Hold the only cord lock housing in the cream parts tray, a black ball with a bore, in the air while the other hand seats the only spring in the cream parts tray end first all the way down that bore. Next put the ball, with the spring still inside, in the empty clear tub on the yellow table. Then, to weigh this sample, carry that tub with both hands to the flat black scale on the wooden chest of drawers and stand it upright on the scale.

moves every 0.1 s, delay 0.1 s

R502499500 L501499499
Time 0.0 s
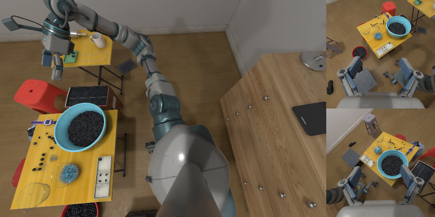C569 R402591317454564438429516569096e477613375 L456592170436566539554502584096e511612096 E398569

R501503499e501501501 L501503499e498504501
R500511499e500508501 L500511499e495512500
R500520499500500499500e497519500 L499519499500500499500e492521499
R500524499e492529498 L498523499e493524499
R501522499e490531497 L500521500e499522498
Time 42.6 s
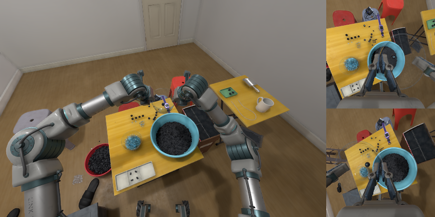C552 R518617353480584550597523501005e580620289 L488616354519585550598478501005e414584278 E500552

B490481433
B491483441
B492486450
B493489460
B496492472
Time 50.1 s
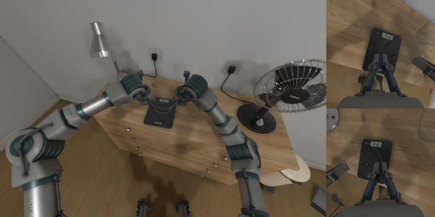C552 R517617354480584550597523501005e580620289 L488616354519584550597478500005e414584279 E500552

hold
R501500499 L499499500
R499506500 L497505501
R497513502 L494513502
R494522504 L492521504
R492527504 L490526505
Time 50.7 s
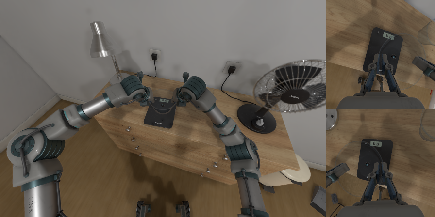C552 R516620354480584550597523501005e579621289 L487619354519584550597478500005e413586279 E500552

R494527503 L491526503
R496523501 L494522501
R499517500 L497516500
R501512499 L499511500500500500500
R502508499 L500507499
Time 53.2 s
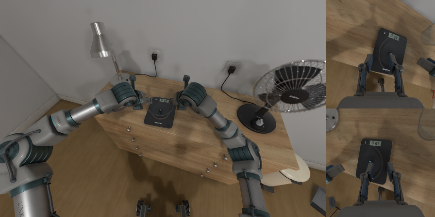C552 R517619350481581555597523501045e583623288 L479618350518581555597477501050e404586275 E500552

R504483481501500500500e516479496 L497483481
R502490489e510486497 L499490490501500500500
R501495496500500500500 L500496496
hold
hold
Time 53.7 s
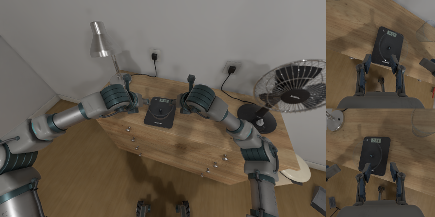C552 R519611341481580557597522501050e590613286 L478610341519579558597477500050e399582270 E500552

hold
hold
hold
hold
hold
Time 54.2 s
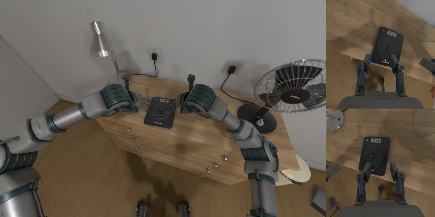C552 R519611341481580557597522501050e590613286 L478610341519580558597477500050e400582270 E500552

hold
hold
hold
hold
hold
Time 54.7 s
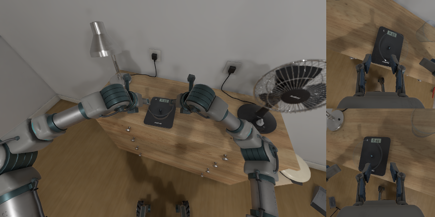C552 R519611341481580557597522501050e590613286 L478610341519580558597477500050e400582270 E500552

done
